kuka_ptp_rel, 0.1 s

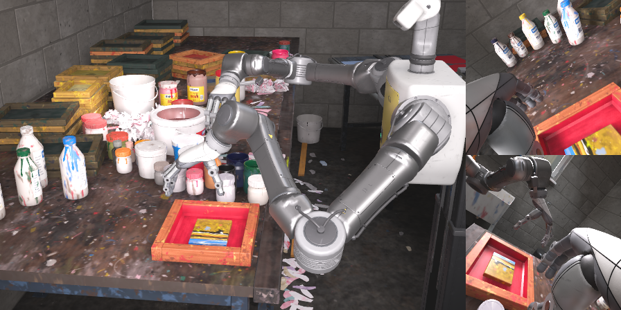R joints 64 57 -47 118 97 -47 -9, 599 -42 224, 8 36 -93, 20 91 37, 43, tips 14 21 134, 25 81 135, 7 80 135, -11 81 131. L joints 41 52 -24 126 47 -96 58, 623 251 164, 1 -12 -99, -100 -1 0, 104, tips 8 13 132, 25 -116 133, 7 -116 134, -12 -116 129. Torso joints 741. Camera 367 1480 761, 12 -92 -37, -99 -13 -1

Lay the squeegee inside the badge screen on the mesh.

L: PTP_REL {A1 0.10, A2 0.12, A3 0.17, A4 -0.18, A5 0.23, A6 0.02, A7 -0.18}
